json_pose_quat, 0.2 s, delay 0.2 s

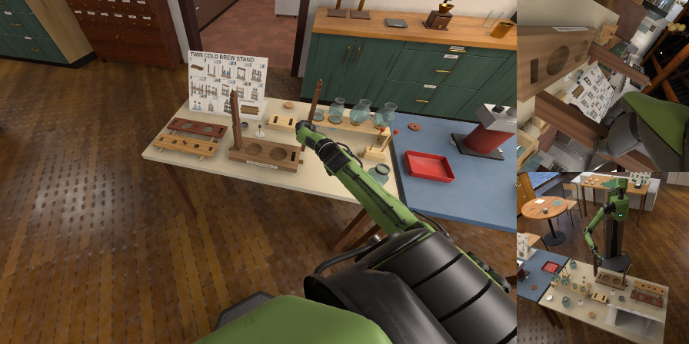R 590 -468 186, 75 -65 -11, 66 75 -2, 11, tips 16 36 126, 21 62 127, 4 62 126, -10 40 66. Base. Head -25 52. Camera 119 -32 685, 56 -26 -79, -42 -91 0
{"arm": {"position": [0.590, -0.468, 0.186], "rotation": [0.623, 0.255, 0.699, -0.240], "gripper": 0.011, "thumb": [0.016, 0.036, 0.126], "index": [0.021, 0.062, 0.127], "middle": [0.004, 0.062, 0.126], "ring": [-0.010, 0.040, 0.066]}, "base": [0.000, 0.000, 0.000], "head": [-0.437, 0.909]}

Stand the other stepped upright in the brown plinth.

{"arm": {"position": [0.593, -0.430, 0.163], "rotation": [0.620, 0.255, 0.702, -0.239], "gripper": 0.000, "thumb": [0.014, 0.055, 0.119], "index": [0.021, 0.055, 0.125], "middle": [0.004, 0.051, 0.121]}}
